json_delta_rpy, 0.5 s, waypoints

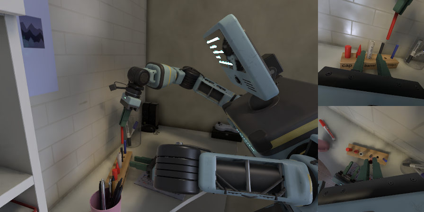R 648 -109 209, 29 18 -94, 52 -85 0, 10. L 579 -35 78, 97 -23 0, -23 -97 -1, 30. Base. Camera 438 605 496, 8 -96 -27, -100 -9 3

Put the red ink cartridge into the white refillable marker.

{"right": {"position": {"x": -3.9, "y": 55.0, "z": -6.9}, "rotation": {"roll": 0.0, "pitch": 0.0, "yaw": -0.1}, "grip": 0.06}, "left": {"position": {"x": 0.3, "y": 0.4, "z": 0.0}}}
